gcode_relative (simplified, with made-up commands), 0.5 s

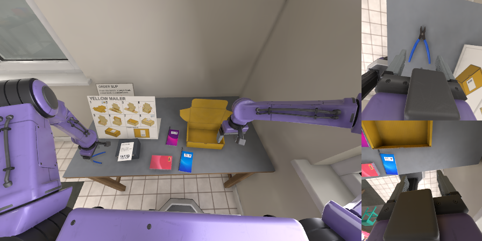R 432 -214 231, 0 0 -100, 11 -99 0, 75. L 395 536 64, -1 33 -94, 100 3 0, 78. Base. Camera 125 2 754, 62 2 -78, 4 -100 0

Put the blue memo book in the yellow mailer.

T1 G91 G1 X-20.8 Y109.0 Z-43.9 A-0.1 B-0.2 C-7.2 S87.0
T2 G91 G1 X1.7 Y-19.8 Z46.7 A-3.5 B0.2 C-20.2 S58.8
